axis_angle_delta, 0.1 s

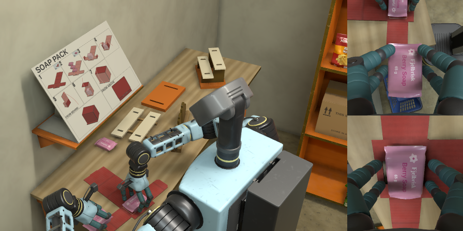R 417 15 821, 1 14 -99, 100 -4 0, 64, tips 19 -40 131, 19 40 131, -19 40 131, -19 -40 131. L 399 195 920, -1 -59 -81, -100 2 0, 30, tips 19 25 130, 19 -21 129, -19 -33 131, -19 33 131. Base. Camera -372 733 2021, 51 -61 -60, -77 -64 -1

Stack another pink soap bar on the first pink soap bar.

right position: 0.0 0.0 0.0; gripper: 6.9; thumb: 0.0 -0.3 0.0; index: 0.0 0.2 0.0; middle: 0.0 0.2 0.0; ring: 0.0 -0.3 0.0
left position: 0.0 0.0 0.0; gripper: 3.0; thumb: 0.0 0.0 0.0; index: 0.0 0.0 0.0; middle: 0.0 1.1 -0.2; ring: 0.0 -1.1 -0.2
base: 0.0 0.0 0.0
